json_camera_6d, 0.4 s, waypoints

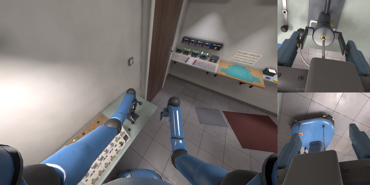R 235 218 798, 0 69 72, 100 2 -2, 94. L -62 156 935, 0 69 73, 60 -58 55, 89. Base. Camera 962, 0 -69 -72
{"right": {"position": [0.235, 0.218, 0.798], "rotation": [0.022, -0.724, 0.689, 1.000, 0.016, -0.015], "gripper": 0.094}, "left": {"position": [-0.062, 0.156, 0.935], "rotation": [-0.801, -0.434, 0.413, 0.599, -0.581, 0.551], "gripper": 0.089}, "base": [0.000, 0.000, 0.000]}

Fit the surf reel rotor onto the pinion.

{"right": {"position": [0.235, 0.218, 0.798], "rotation": [0.022, -0.724, 0.689, 1.000, 0.016, -0.015], "gripper": 0.094}, "left": {"position": [-0.062, 0.161, 0.941], "rotation": [-0.801, -0.433, 0.414, 0.599, -0.581, 0.551], "gripper": 0.070}, "base": [0.000, 0.000, 0.000]}
